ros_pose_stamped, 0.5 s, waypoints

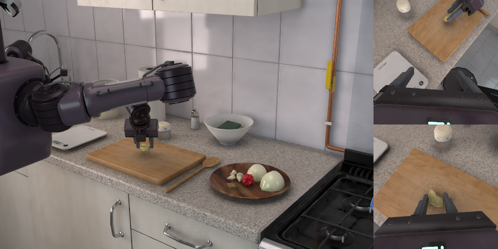R 519 -90 62, 45 32 -84, 58 -81 0, 38. L 395 162 143, 31 -41 -86, -80 -59 0, 110. Camera -578 -1154 668, 74 59 -33, 62 -79 -2
right_pose: {position: {x: 0.5185, y: -0.0897, z: 0.0620}, orientation: {x: -0.912, y: -0.292, z: -0.273, w: 0.089}}
right_gripper: {position: 0.0375}
left_pose: {position: {x: 0.3950, y: 0.1622, z: 0.1431}, orientation: {x: 0.860, y: -0.434, z: 0.238, w: 0.120}}
left_gripper: {position: 0.1100}

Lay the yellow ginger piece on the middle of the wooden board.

right_pose: {position: {x: 0.5183, y: -0.0893, z: 0.0437}, orientation: {x: -0.912, y: -0.292, z: -0.275, w: 0.089}}
right_gripper: {position: 0.0615}
left_pose: {position: {x: 0.3948, y: 0.1615, z: 0.1431}, orientation: {x: 0.861, y: -0.433, z: 0.238, w: 0.120}}
